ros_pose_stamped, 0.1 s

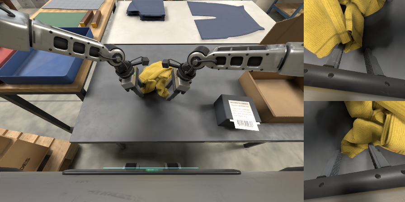R 439 -78 16, 0 37 -93, 100 0 0, 60. L 453 50 15, 0 -37 -93, -100 0 0, 46. Base. Head 0 58. Camera 108 0 468, 53 0 -85, 0 -100 0
right_pose: {position: {x: 0.4392, y: -0.0780, z: 0.0155}, orientation: {x: -0.695, y: -0.693, z: -0.135, w: 0.135}}
right_gripper: {position: 0.0600}
left_pose: {position: {x: 0.4526, y: 0.0503, z: 0.0155}, orientation: {x: 0.694, y: -0.694, z: 0.135, w: 0.135}}
left_gripper: {position: 0.0460}
base: {forward: 0.0000, left: 0.0000, turn_left: 0.000}
head: {pan: -0.002, tilt: 1.013}

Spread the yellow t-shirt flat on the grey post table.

right_pose: {position: {x: 0.4393, y: -0.0769, z: 0.0135}, orientation: {x: -0.695, y: -0.693, z: -0.133, w: 0.136}}
left_pose: {position: {x: 0.4524, y: 0.0506, z: 0.0146}, orientation: {x: 0.694, y: -0.694, z: 0.134, w: 0.135}}
head: {pan: 0.001, tilt: 1.012}
